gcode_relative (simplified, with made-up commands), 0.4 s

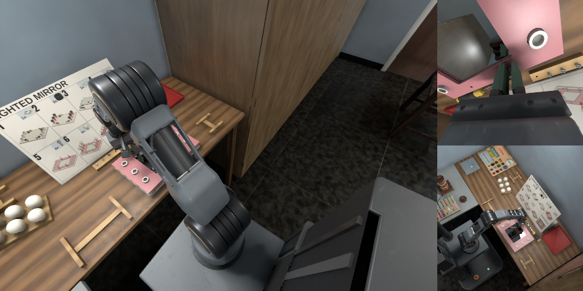R 528 -70 833, 0 1 -100, 35 94 0, 9. Base. Head -55 53. Camera -17 106 1454, 35 -50 -80, -82 -57 0

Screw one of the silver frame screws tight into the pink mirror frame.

G91 G1 X0.1 Y-0.3 Z0.0 A0.0 B0.0 C0.7 S0.0
